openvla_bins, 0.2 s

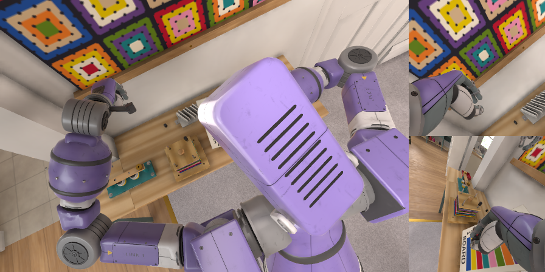R 99 -3 807, 17 37 91, -97 -10 22, 5, tips 15 35 124, 24 55 126, 6 56 125, -10 43 56. L -242 -103 645, 9 18 98, 34 92 -20, 11, tips 14 -34 124, 23 -60 125, 7 -60 125, -10 -40 66. Base. Camera 926, -16 -33 -93

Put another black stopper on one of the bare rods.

95 140 119 130 127 127 0 128 128 128 128 128 128 128 128 128 128 128 128 128 128 128 128 128 128 29 128 128 128 128 128 128 128 128 128 128 128 128 128 128 128
